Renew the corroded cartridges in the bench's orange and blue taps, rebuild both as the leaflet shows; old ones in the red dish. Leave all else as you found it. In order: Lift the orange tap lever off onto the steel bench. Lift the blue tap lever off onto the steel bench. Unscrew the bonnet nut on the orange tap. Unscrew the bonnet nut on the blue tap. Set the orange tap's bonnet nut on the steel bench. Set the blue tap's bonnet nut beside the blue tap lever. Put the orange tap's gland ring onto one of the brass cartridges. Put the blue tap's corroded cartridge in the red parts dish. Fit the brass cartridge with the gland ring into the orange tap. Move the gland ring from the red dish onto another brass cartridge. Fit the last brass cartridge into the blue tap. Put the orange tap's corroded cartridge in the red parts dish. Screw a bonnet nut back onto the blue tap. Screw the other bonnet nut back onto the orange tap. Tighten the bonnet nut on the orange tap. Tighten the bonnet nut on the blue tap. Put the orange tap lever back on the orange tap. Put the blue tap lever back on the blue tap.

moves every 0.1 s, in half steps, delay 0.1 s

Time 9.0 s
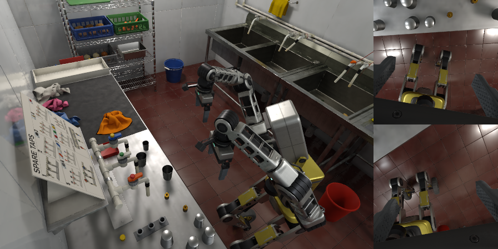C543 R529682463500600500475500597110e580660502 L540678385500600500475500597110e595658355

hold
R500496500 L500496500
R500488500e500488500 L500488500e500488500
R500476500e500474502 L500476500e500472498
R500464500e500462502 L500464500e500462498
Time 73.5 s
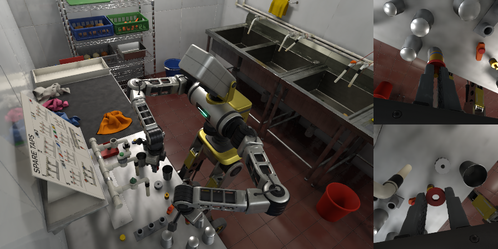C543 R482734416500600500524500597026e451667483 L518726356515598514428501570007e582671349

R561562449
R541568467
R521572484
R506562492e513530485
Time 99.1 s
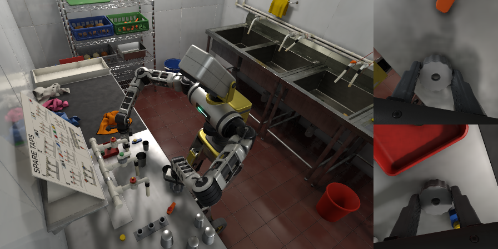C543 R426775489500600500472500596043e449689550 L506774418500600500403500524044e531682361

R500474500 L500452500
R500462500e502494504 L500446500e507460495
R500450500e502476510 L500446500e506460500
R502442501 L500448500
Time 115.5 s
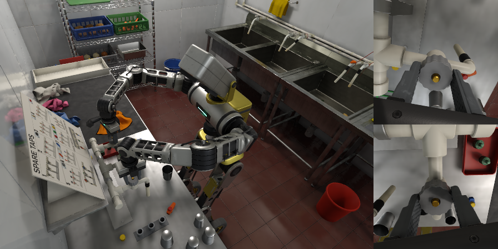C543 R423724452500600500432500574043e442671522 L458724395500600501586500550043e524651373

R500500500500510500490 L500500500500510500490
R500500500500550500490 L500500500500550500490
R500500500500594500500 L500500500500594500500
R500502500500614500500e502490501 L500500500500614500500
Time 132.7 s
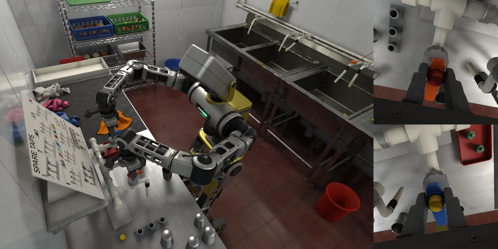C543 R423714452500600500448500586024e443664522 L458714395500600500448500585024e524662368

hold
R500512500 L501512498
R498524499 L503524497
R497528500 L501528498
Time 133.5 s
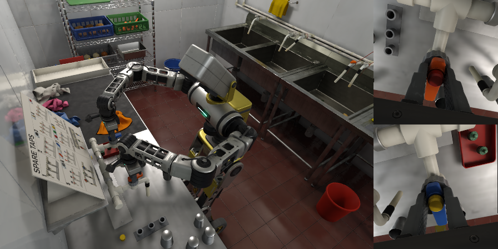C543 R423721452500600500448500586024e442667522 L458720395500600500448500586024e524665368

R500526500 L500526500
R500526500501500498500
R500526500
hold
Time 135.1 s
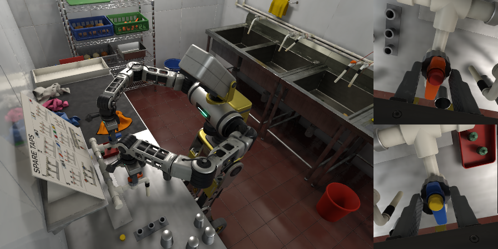C543 R423720453499600499448500586040e442667522 L458720395500600500448500585040e525665367

R500494500 L498492499
R500480500 L500478500
R505458504500500500540e504476501 L506458500500500500540
R509438511500500500540e508464509 L514440502500500500540
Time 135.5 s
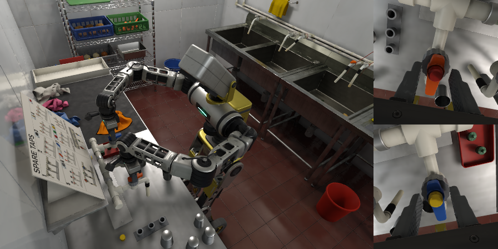C543 R423715453499600500448500586061e443664522 L458715395500600500448500586070e525663368

R520432530500500500539e508470528 L534430503499500502530
R534436552e510480550 L560434506
R544442566e516480565 L577440507
R544446569 L582446509
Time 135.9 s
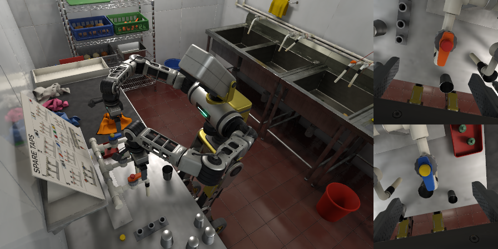C543 R430701463499600499448500586100e445658533 L470701396499600499448500586100e534656363

R538454558 L569456508501500498500
R526468540 L547470506e533482489
R513484522 L524482502
R505494507 L510494501
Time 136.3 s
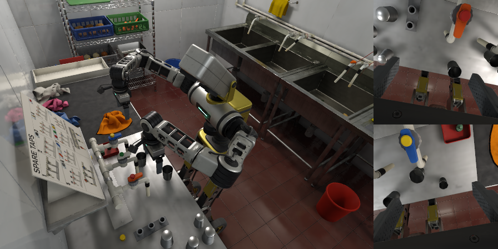C543 R436694472499600499448500586100e448656541 L481693397499600500448500586100e542652360

R502500501
hold
hold
hold
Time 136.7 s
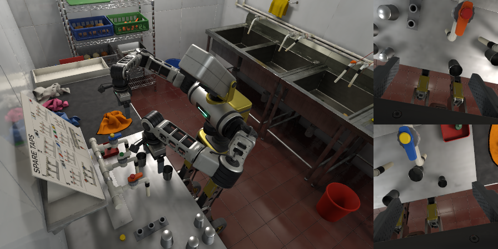C543 R436693472499600500448500586100e448656541 L481693397500600500448500586100e542652360

hold
hold
hold
hold
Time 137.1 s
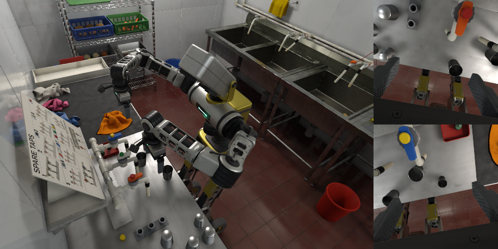C543 R436694472499600500448500586100e448656541 L481693397500600500448500586100e542652360

hold
hold
hold
hold
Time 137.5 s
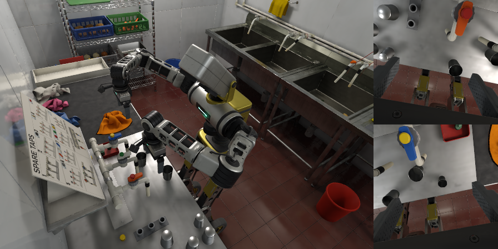C543 R436694472499600500448500586100e448656541 L481693397500600500448500586100e542652360

hold
hold
hold
hold
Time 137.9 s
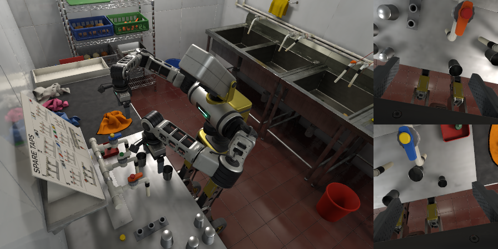C543 R436694472499600500448500586100e448656541 L481693397500600500448500586100e542652360

done
